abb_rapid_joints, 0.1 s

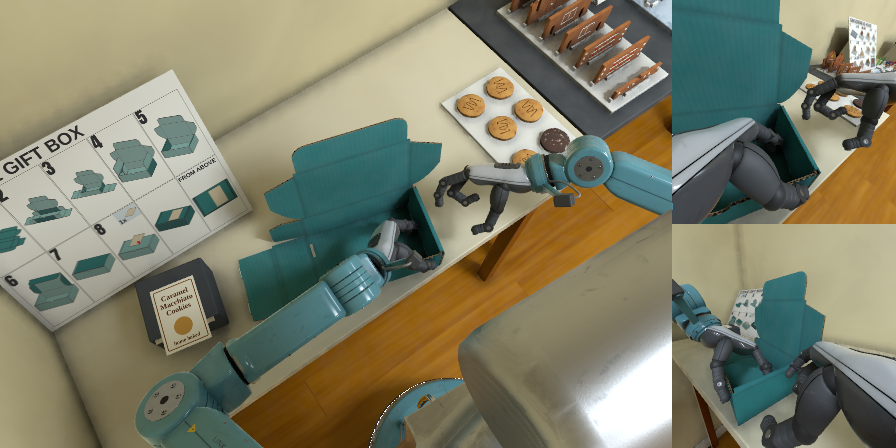R joints 9 51 -20 120 84 -42 9, 393 -140 70, -17 69 -71, 91 39 16, 41, tips 15 9 117, 15 85 118, 6 44 75. L joints 59 31 -84 116 35 -49 97, 377 -62 40, -32 -64 -70, -95 21 23, 75, tips 19 -16 124, 20 -105 125, 1 -107 125. Torso joints 293. Base. Camera 130 179 900, 39 -14 -91, -47 -88 -6
T_ROB_R: MoveAbsJ [8.6,51.0,-20.4,119.9,84.2,-42.1,9.0], vmax, fine, tool0;
T_ROB_R: g_MoveTo 40.6;
T_ROB_R: Set_thumb [15.5,8.7,117.0];
T_ROB_R: Set_index [15.1,85.1,117.7];
T_ROB_R: Set_middle [5.7,43.5,74.5];
T_ROB_L: MoveAbsJ [58.9,30.6,-84.3,115.9,35.1,-48.7,97.4], vmax, fine, tool0;
T_ROB_L: g_MoveTo 75.0;
T_ROB_L: Set_thumb [18.9,-15.6,124.2];
T_ROB_L: Set_index [20.4,-104.6,124.6];
T_ROB_L: Set_middle [1.0,-106.8,125.1];
Set_torso [293.1];
Set_base [0.0,0.0,0.0];

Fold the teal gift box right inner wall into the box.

T_ROB_R: MoveAbsJ [5.9,50.3,-19.1,119.6,82.6,-39.6,16.6], vmax, fine, tool0;
T_ROB_R: Set_thumb [15.5,8.6,117.0];
T_ROB_R: Set_index [15.0,84.9,117.8];
T_ROB_R: Set_middle [5.7,43.9,75.0];
T_ROB_L: MoveAbsJ [59.1,30.4,-84.6,115.1,36.1,-48.6,97.1], vmax, fine, tool0;
T_ROB_L: g_MoveTo 74.6;
T_ROB_L: Set_thumb [18.4,-17.4,124.0];
T_ROB_L: Set_index [20.7,-103.8,125.2];
T_ROB_L: Set_middle [-3.0,-109.8,124.8];
Set_base [0.0,0.1,0.0];
